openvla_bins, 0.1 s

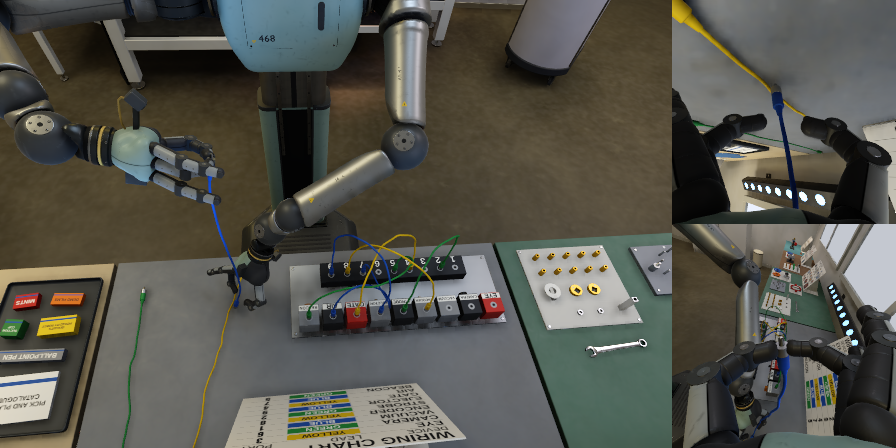R -196 -101 664, 95 10 30, 19 58 -79, 6, tips 0 -14 128, 23 78 145, 0 9 130, -23 79 145. L -247 192 1056, -42 78 47, 71 60 -37, 32, tips 0 25 129, 23 -101 131, 0 -24 131, -23 -102 129. Base. Camera 1049, 5 -56 -83

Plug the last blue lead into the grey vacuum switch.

128 128 128 128 128 128 0 128 128 128 128 128 128 128 128 128 128 128 128 128 129 128 128 128 128 64 128 128 128 128 128 128 128 128 128 128 128 128 128 128 128
